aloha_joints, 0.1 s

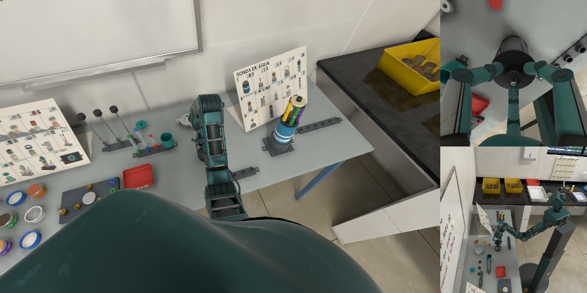R joints -51 30 98 12 -90 165, 370 401 971, 0 0 -100, -33 -94 0, 38, tips 0 -28 153, 23 13 152, -24 14 153. Torso joints 712. Base. Head 43 57. Camera 81 48 1593, 40 37 -84, 68 -74 0
[-0.897, 0.521, 1.717, 0.216, -1.569, 2.877, 0.26, 0.000, -0.028, 0.153, 0.023, 0.013, 0.152, -0.024, 0.014, 0.153, 0.712, 0.000, 0.000, 0.000, 0.743, 0.999]

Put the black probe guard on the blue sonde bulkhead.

[-0.895, 0.522, 1.714, 0.228, -1.570, 2.861, 0.21, 0.000, -0.022, 0.153, 0.019, 0.011, 0.152, -0.019, 0.011, 0.153, 0.712, 0.000, 0.000, 0.000, 0.742, 0.999]
